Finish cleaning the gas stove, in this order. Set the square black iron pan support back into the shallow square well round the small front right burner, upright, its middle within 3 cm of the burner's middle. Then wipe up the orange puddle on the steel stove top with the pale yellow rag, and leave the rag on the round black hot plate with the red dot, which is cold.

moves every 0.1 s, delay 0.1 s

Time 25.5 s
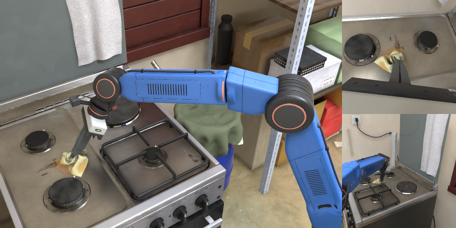C539 R421722467452587485471500596002

R486502480
R497502477
R509502478
R520502485
R525502495
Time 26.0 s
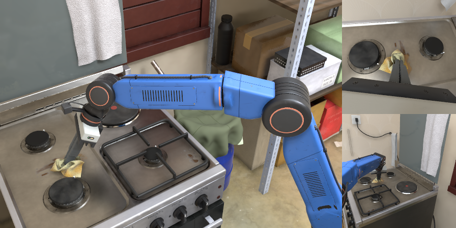C539 R421722458452586486471500596002

R524502507
R519502517
R510502524
R500502527
R487502521
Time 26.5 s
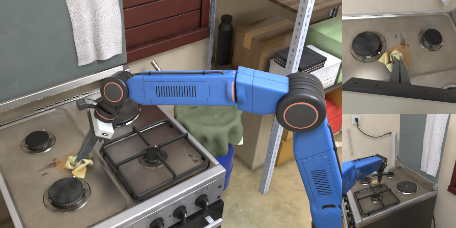C539 R428722466452586485471500596002

R476502512
R470502499
R470502489
R478502479
R490502472
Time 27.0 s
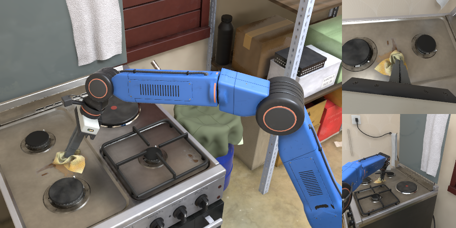C539 R416722465452587486471500596002

R504502470
R517502473
R526502484
R531502496
R530502510
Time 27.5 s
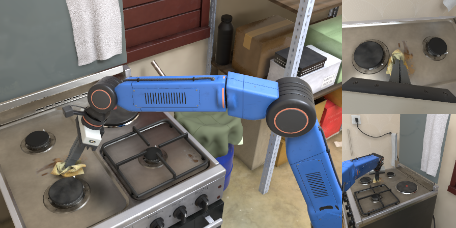C539 R424722456451586486471500596002

R526502520
R517502527
R507502532
R494502529
R481502523
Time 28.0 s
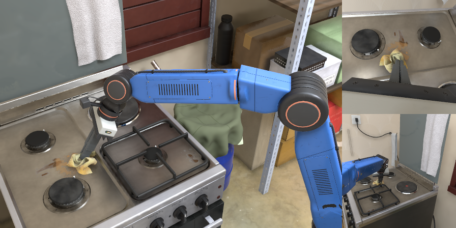C539 R429722468452586485471500596002

R472502511
R468502500
R469502489
R470502483
R478502477
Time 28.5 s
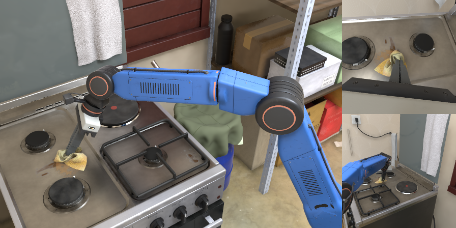C539 R415722468452587486471500596002

R489502471
R503502468
R514502469
R523502478
R530502487
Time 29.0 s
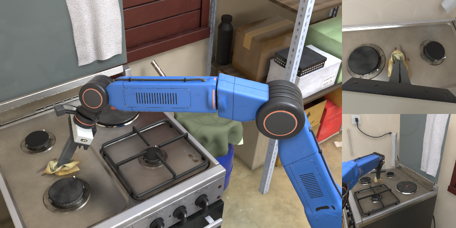C539 R417722455452586486471500596002

R533502499
R533502509
R527502519
R521502526
R511502531
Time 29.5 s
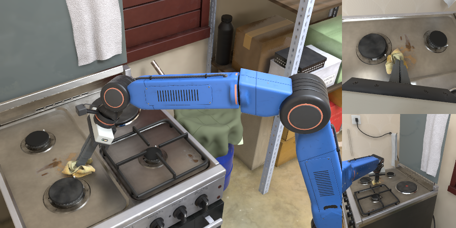C539 R431722460451586485471500596002

R502502533
R489502529
R478502521
R471502509
R469502498
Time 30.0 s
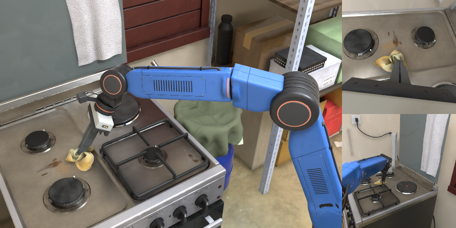C539 R424722472452587485471501596002

R469502489
R470502484
R477502477
R488502470
R498502469
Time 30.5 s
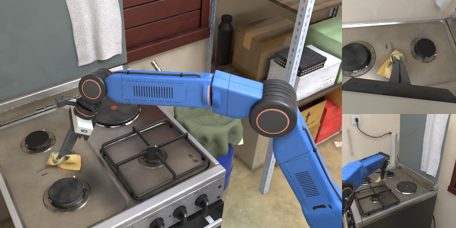C539 R413722464452587486471500596002

R505502473
R506502483
R505502491
hold
R501502498
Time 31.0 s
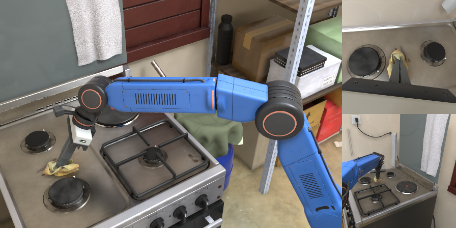C539 R414722456452586486471500596002

hold
R499502500
R493502505
R486502511
R482502519
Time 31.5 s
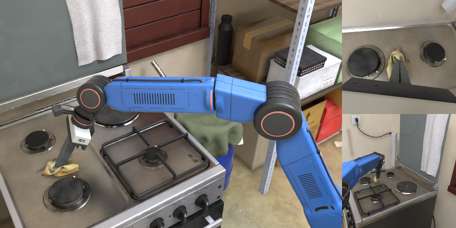C539 R412722458452587486471500596002

R485502524
R498502527
R513502526
R524502523
R529502518
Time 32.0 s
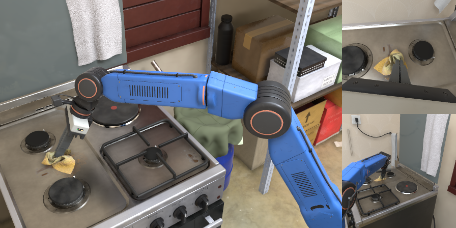C539 R412722470452586485471500596002

R533502509
R533502499
R529502487
R522502477
R510502470
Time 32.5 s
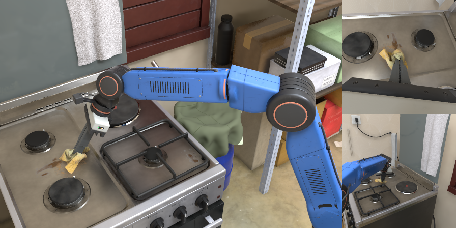C539 R426722468451586486471500596002

R499502467
R487502469500499499500
R479502473
R472502482
R469502491
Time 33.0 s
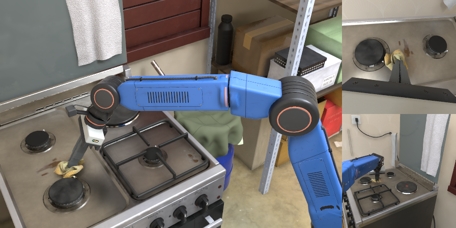C539 R420722455452587486471499596002

R469502504
R473502515
R481502525
R491502530
R506502529
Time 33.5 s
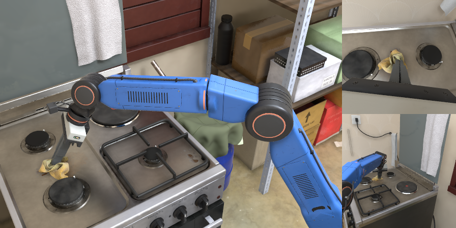C539 R409722462452587485470500596002

R518502525
R527502519
R531502513
R532502500
R528502488
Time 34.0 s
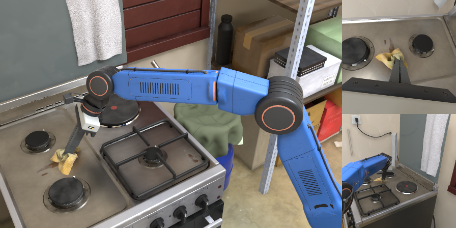C539 R420722470451586485471500596002

R517502476
R504502471
R492502472
R483502479
R476502488
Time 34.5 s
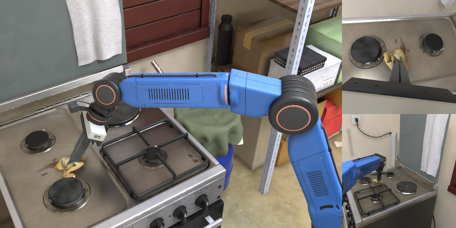C539 R421722459452586486471499596002

R474502498
R478502511
R486502520
R500502523
R512502521
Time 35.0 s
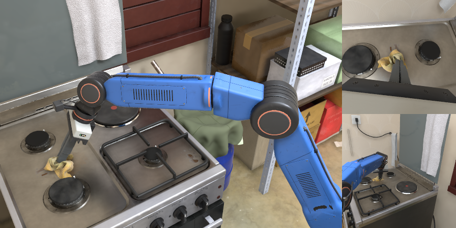C539 R413722464452587485470500596002

R521502514
R523502506
R521502494
R514502485
R505502479
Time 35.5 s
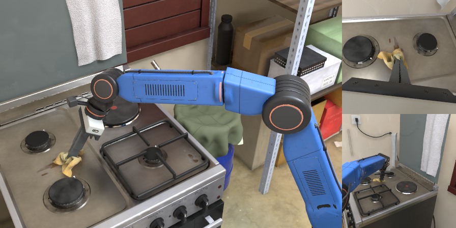C539 R422722465451586485471500596002

R496502480
R488502484
R483502491
R482502501
R484502508
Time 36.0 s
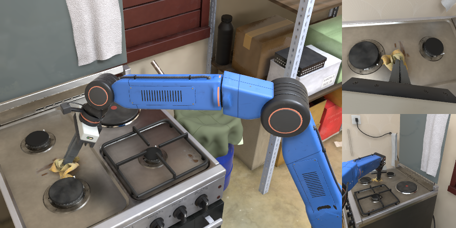C539 R417722460452587486471500596002

R492502515
R501502518
R510502516
R515502510
R517502502
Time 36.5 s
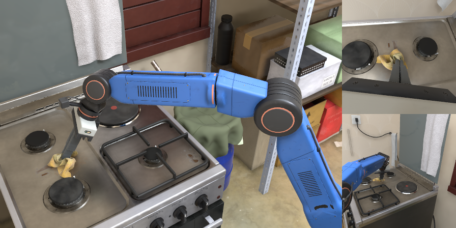C539 R417722466452586485470500596002

R516502494
R510502487
R503502485
R495502486
R490502489
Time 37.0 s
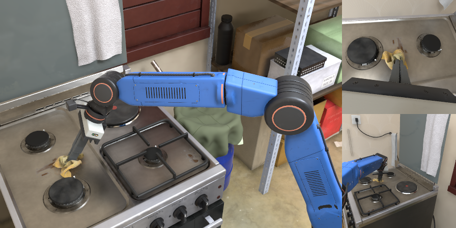C539 R421722462452586486471500596002

R487502495
R487501500
R489498505
R493491508500501500500
R498475508500503500500
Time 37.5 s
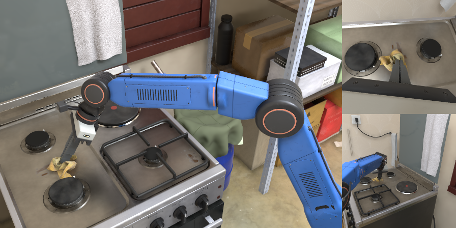C539 R415722462452587486471500596002

R502458506500504500500
R504447507500504500500
R506444511500504500500
R512446519500505501500
R518451528500506501500
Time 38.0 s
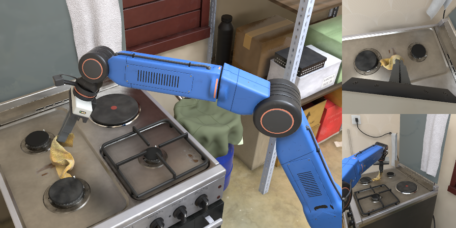C539 R417698468451587489478500598002

R524461538500507500500
R527470544500506500500
R529479547500506500500
R531483549500506500500
R532486549501506500500
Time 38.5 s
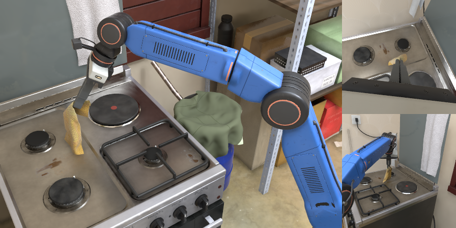C539 R430685489450587494489501599002

R532487550501506500500
R532487549501506500500
R532487549500506500500
R531487547500505500500
R527489544500505500500
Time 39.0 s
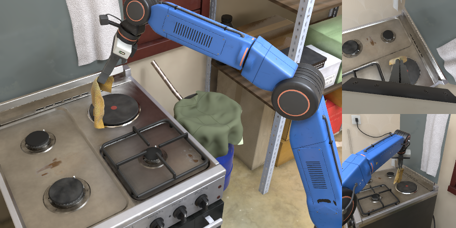C539 R446679514449586499498501600002

R521491533501504499500
R515493522501503499500
R507496510
hold
hold
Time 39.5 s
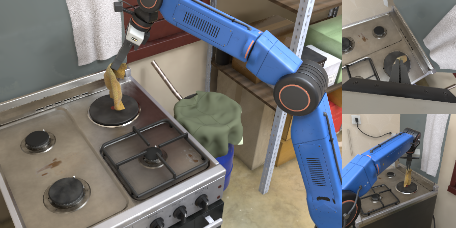C539 R452677525450587501503500600002

R501498499
hold
hold
hold
hold
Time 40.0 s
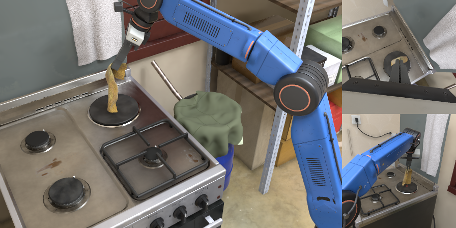C539 R452677525450587501503500600002

hold
hold
hold
R501505499
R501513499
